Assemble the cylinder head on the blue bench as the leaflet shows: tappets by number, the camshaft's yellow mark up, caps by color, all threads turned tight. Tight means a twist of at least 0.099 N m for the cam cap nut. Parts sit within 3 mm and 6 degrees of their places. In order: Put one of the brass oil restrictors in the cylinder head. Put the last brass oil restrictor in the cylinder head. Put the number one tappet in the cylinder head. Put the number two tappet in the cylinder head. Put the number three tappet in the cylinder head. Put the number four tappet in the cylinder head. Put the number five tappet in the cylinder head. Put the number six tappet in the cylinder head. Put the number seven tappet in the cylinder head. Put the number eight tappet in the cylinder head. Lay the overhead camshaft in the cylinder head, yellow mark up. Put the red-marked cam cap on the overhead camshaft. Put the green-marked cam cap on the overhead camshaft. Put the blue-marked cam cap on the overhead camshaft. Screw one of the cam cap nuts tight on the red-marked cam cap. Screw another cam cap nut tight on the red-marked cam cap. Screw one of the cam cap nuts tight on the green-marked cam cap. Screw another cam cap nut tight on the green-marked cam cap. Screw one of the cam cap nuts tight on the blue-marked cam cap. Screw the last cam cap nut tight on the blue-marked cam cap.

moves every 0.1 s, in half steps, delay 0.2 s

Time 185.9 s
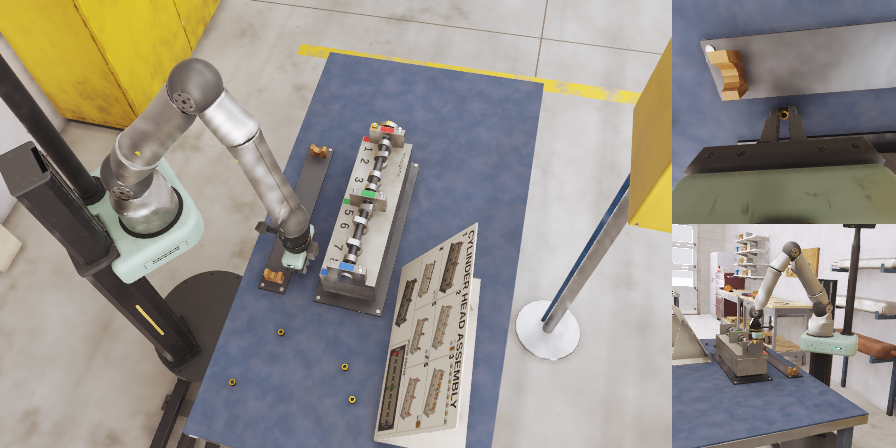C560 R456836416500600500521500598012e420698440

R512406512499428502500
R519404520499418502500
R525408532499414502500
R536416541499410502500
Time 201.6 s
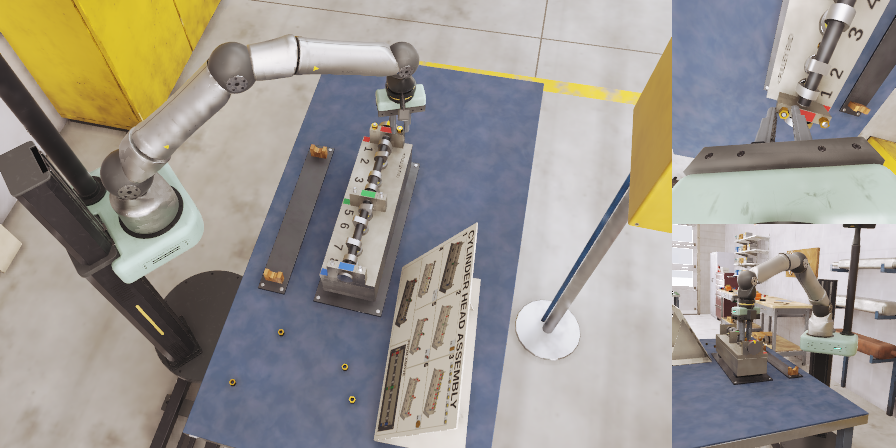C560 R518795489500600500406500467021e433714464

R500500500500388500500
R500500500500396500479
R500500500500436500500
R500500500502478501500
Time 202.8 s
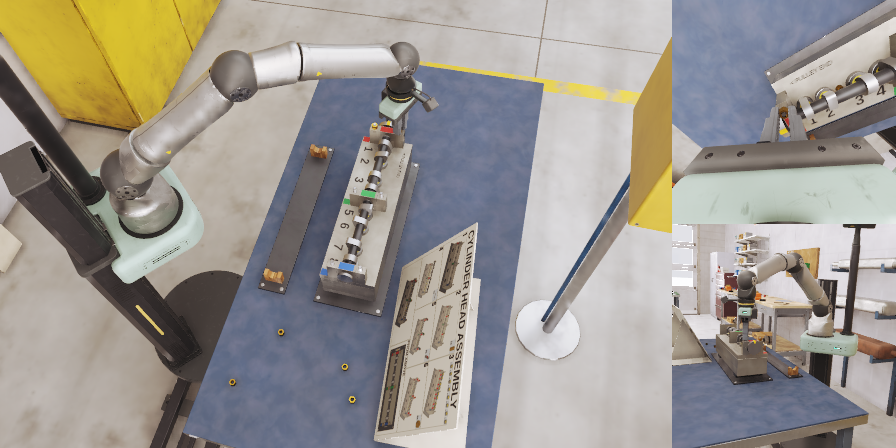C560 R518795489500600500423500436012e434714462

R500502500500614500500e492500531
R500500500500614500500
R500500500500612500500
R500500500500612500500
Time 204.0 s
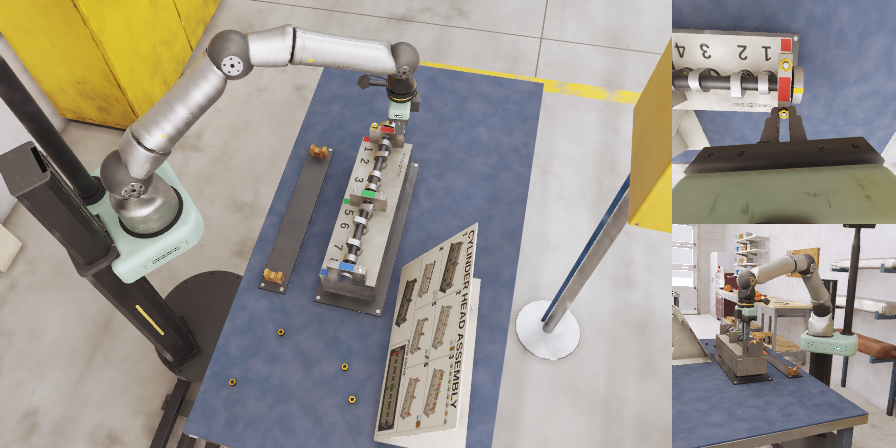C560 R518795488500600500534500594012e430716478

R499502502498614499500
R499502502498612499500e492514530
R500502500500612500500
R499500502501612498500
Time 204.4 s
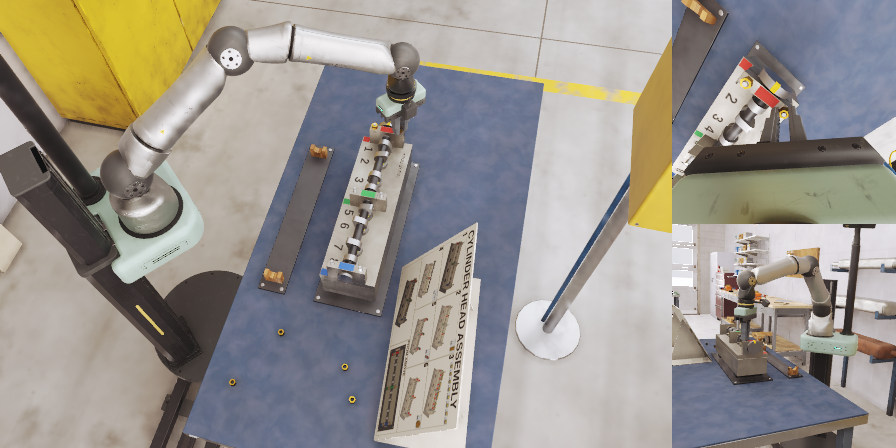C560 R518795488500600499594500534012e429719484

R499500502501612498500
R499500502500606500500
R500500500500564500500
R500500500500522500500
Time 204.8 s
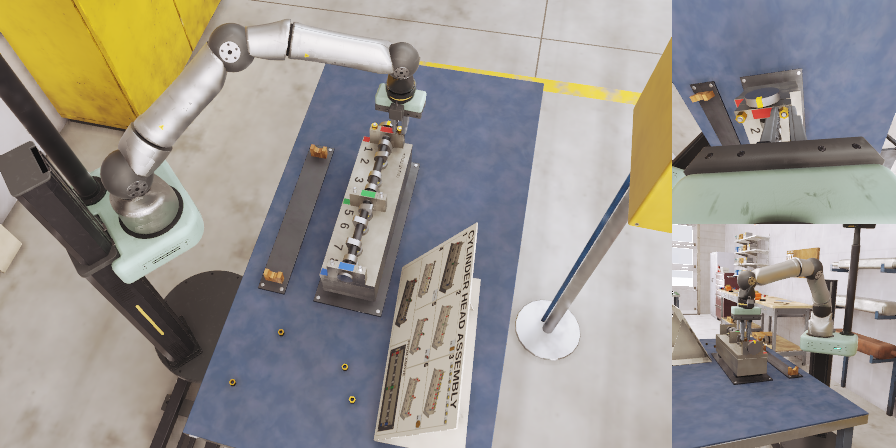C560 R518795488500600500587500451012e428721488

hold
hold
R499500502500498500510
R499500502500498500509
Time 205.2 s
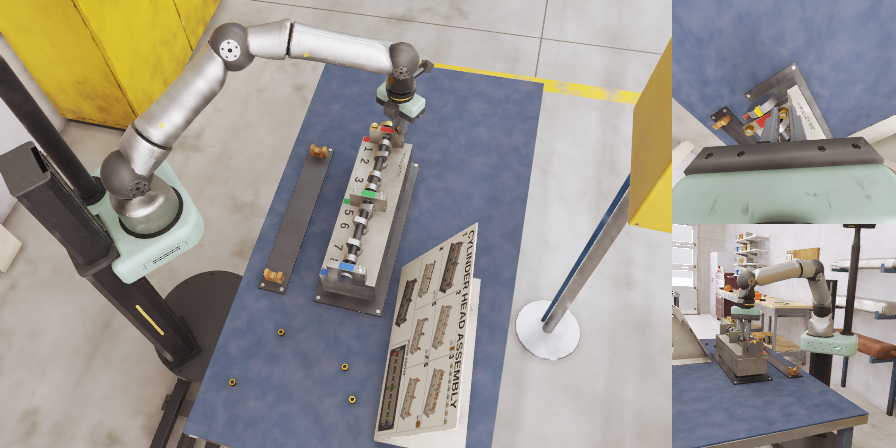C560 R518795488500600500576500435012e428722489

R500500500
hold
R501500498500492500500
R500500500500452500500
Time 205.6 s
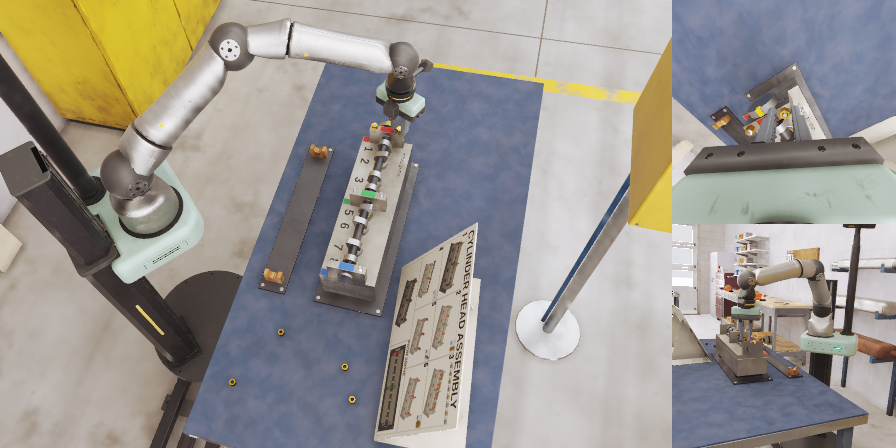C560 R518795489500600500576500436021e428722489

R500500500500410500500
R500500500500390500500
R500500500500388500500e503490484
R501500498500388500500
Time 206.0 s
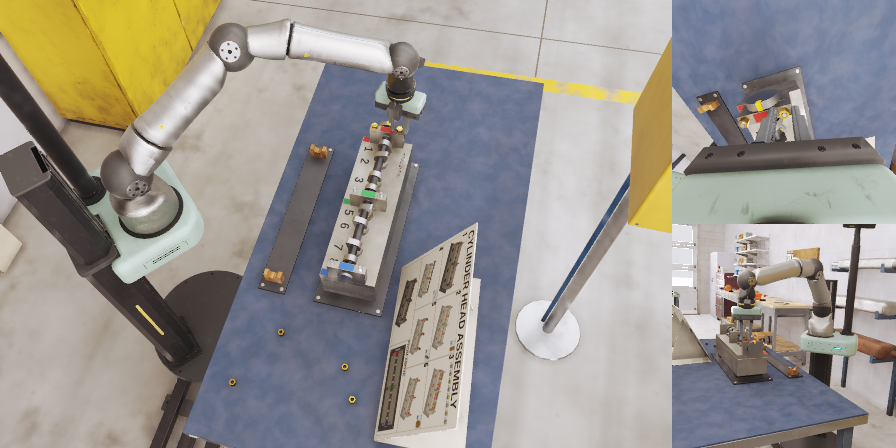C560 R518795489500600500597500477021e429719485

R500500500499386502500
R500500500499386502500
R500500500500388500500
R500500500500388500500
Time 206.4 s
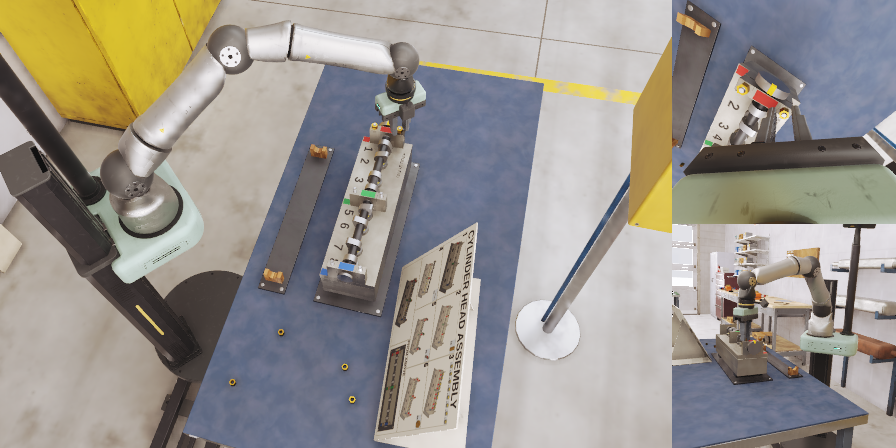C560 R518795489500600499580501560021e430717481

R500500500500386500500
R500500500500386500500
R500500500500386500500
R500500500499388502500
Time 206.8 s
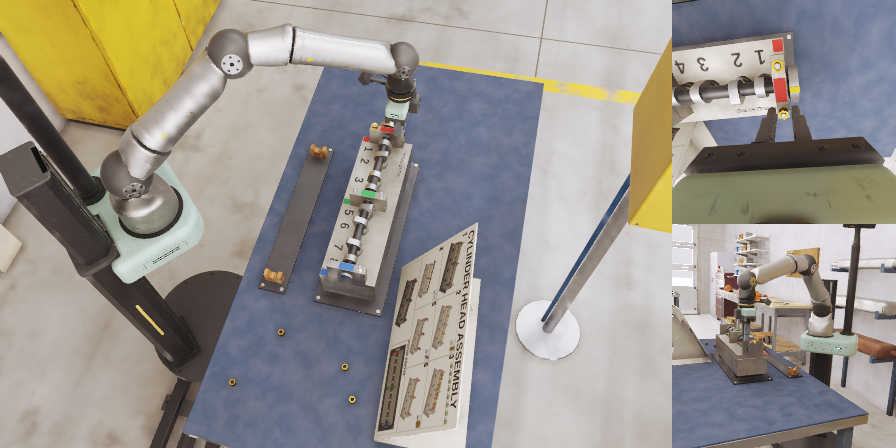C560 R518795489500600500505500600021e430715475

R500500500499388502500
R500500500500386500500
R500500500500386500500e504496482
R500500500500388500500
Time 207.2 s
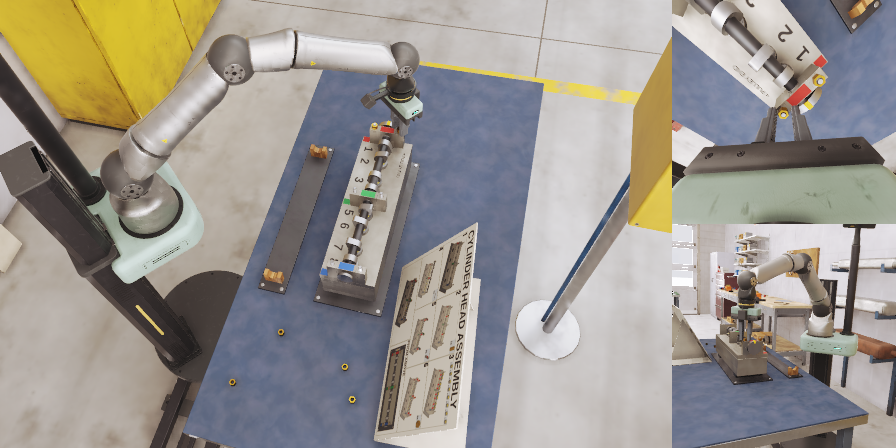C560 R518795489500600499435500576021e432715471

R500500500500388500500
R499500497499388502500
R500500500499386502500
R499500502500386500500
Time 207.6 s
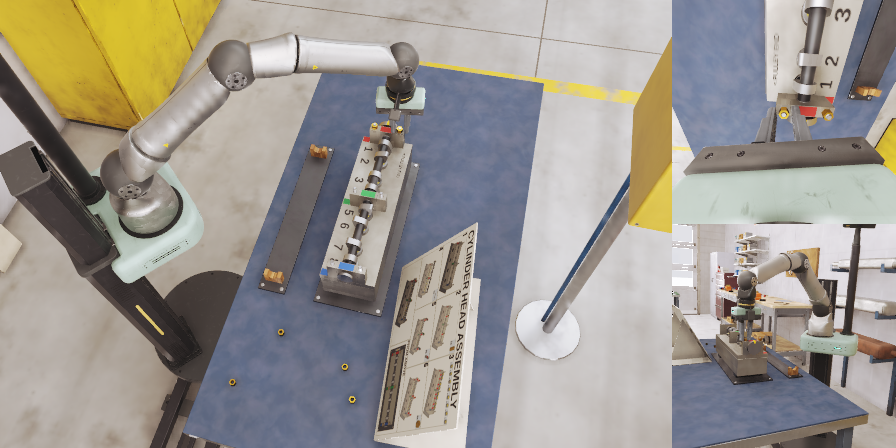C560 R518795488500600500401500488021e433714465

R500500500500388500500
R500500500500388500500
R500500500500396500479
R500500500500436500500
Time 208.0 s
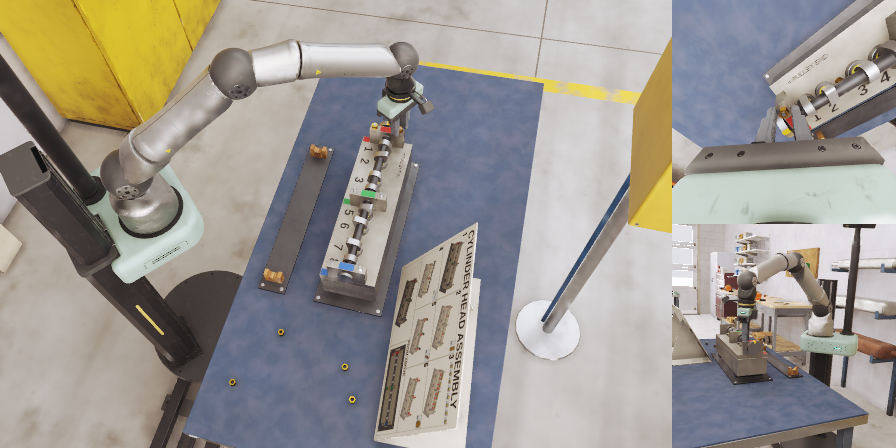C560 R518795489500600499445499416021e435714460

R500500500502478501500
hold
R500500500500508500500
R500500500500550500500
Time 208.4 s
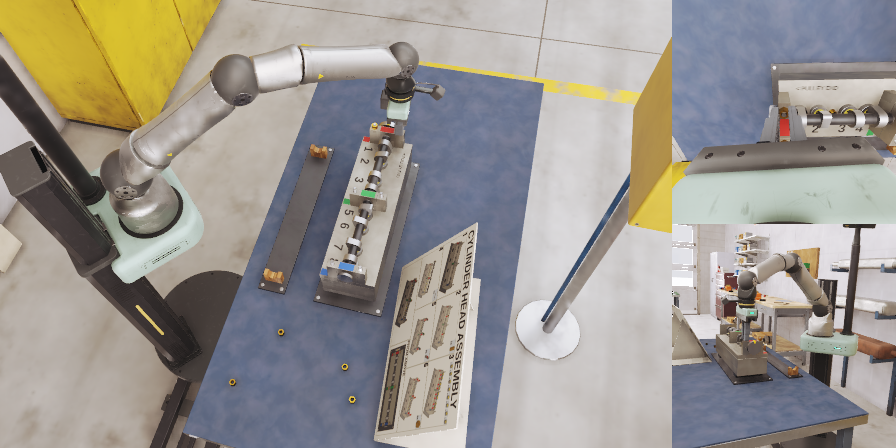C560 R518795489500600500483500402012e435715458

R500500500500592500500
R500500500500610500500
R500500500500612500500
R500500500500612500500
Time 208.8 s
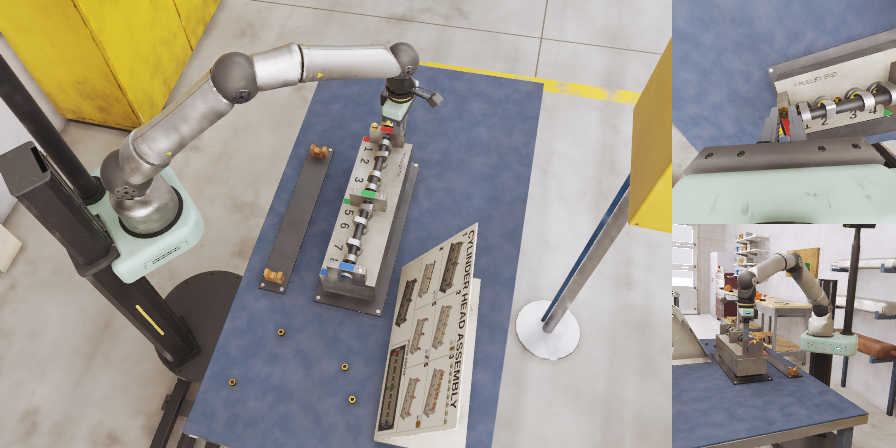C560 R518795489500600500439500421012e434714461

R500500500498614499500e492500531
R500500500498614499500
R500500500500612500500
R500500500500612500500
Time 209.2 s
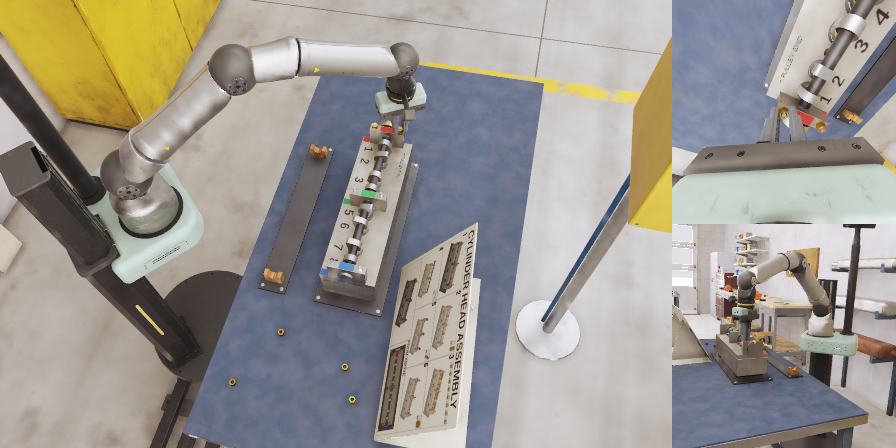C560 R518795489500600500400500496012e433714467

R500500500500614500500
R500500500500614500500
R500500500500612500500
R498500499500612500500
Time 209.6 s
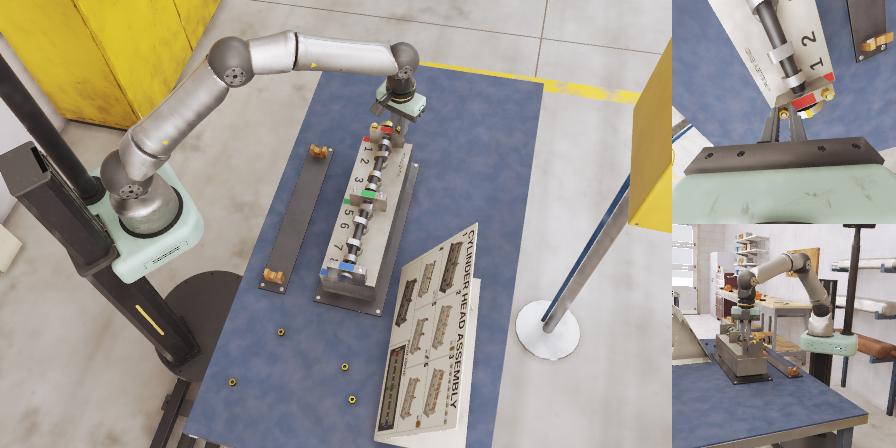C560 R518795489500600500433500574012e431715472

R498500499500614500500
R498500499500614500500
R500500500500612500500e493512532
R500500500500612500500
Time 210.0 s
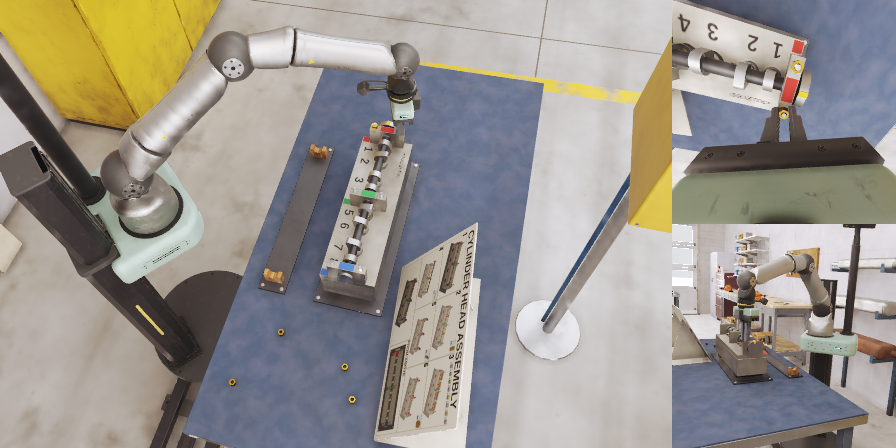C560 R518795488500600500513500599012e430716477

R499500502498612499500
R499500502498614499500
R499500502500614500500
R500500500500612500500
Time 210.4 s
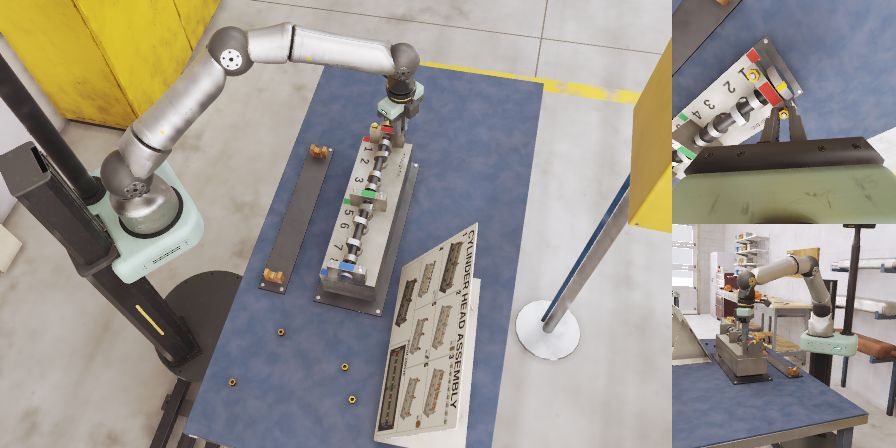C560 R518795488500600499584500554012e429718483

R500500500500612500500
R499500502501614498500
R499500502501606498500
R499500502500564500500
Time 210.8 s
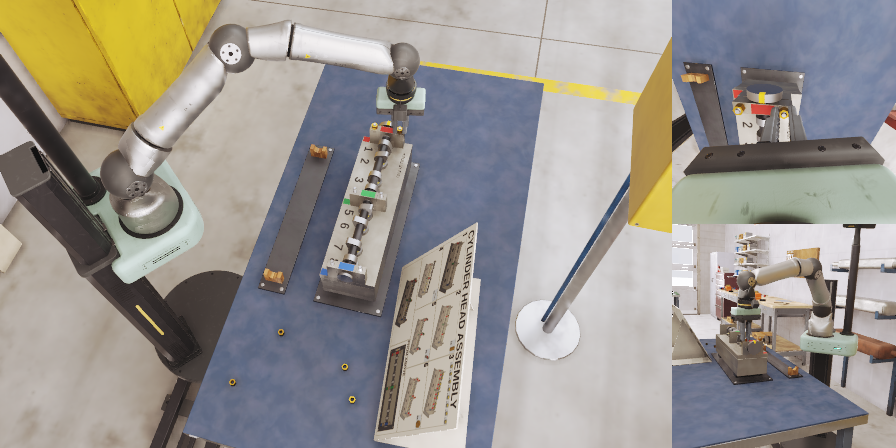C560 R518795488500600500595500470012e428721488

hold
R500500500500502500500
R500500500500500500500
hold
